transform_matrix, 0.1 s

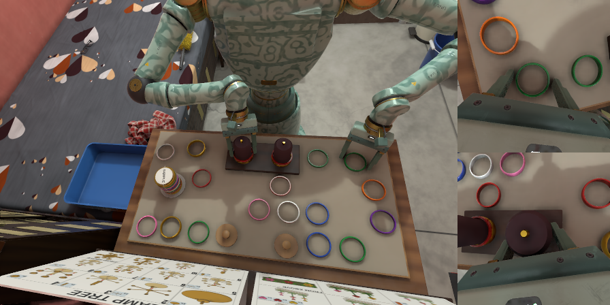R 447 -70 55, 51 12 -85, 22 -97 0, 68. L 440 298 24, 39 -17 -90, -39 -92 0, 78. Base. Camera 829 23 785, -45 -17 -88, -13 98 -12
right matrix: 0.830 0.224 0.510 0.447 0.189 -0.975 0.120 -0.070 0.524 -0.003 -0.852 0.055; gripper: 0.068
left matrix: 0.832 -0.392 0.394 0.440 -0.352 -0.920 -0.170 0.298 0.429 0.003 -0.903 0.024; gripper: 0.078
base: 0.000 0.000 0.000

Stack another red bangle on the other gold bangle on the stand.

right matrix: 0.831 0.224 0.510 0.446 0.189 -0.975 0.121 -0.070 0.524 -0.004 -0.852 0.052; gripper: 0.063
left matrix: 0.831 -0.392 0.394 0.440 -0.353 -0.920 -0.170 0.298 0.429 0.003 -0.903 0.025
